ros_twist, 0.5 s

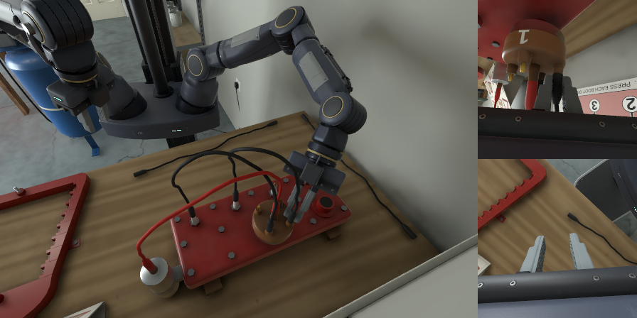R 431 -50 278, -12 -23 -97, -88 48 0, 34. L 662 367 178, 54 -46 -70, 65 76 0, 13. Base. Camera 884 230 628, -65 7 -76, 11 99 -1

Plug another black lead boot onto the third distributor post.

right_twist: {linear: {x: -0.001, y: 0.001, z: 0.000}, angular: {x: 0.00, y: 0.00, z: 0.00}}
right_gripper: {position: 0.034}
left_twist: {linear: {x: -0.001, y: 0.000, z: 0.009}, angular: {x: 0.00, y: 0.01, z: 0.00}}
left_gripper: {position: 0.025}
cmd_vel: {linear: {x: 0.000, y: 0.000}, angular: {z: 0.000}}
